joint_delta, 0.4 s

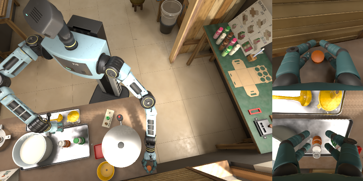R joints 92 24 -113 90 -88 68 127, 476 -74 155, 0 0 -100, -48 88 0, 36, tips 19 -26 131, 19 26 131, -19 26 131, -19 -27 131. L joints 19 56 -53 46 -113 -18 -77, 537 604 33, 88 23 -42, 25 -97 0, 6, tips 19 12 131, 19 -11 131, -19 -24 131, -19 26 131. Torso joints 764. Base. Camera 425 467 1192, -34 -10 -93, -30 95 0

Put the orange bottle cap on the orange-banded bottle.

R500501500501500500501500t500500500i500500500m500500500r500500500 L328658575709617468434494t500492500i500506500m500500500r500500500 B500500500
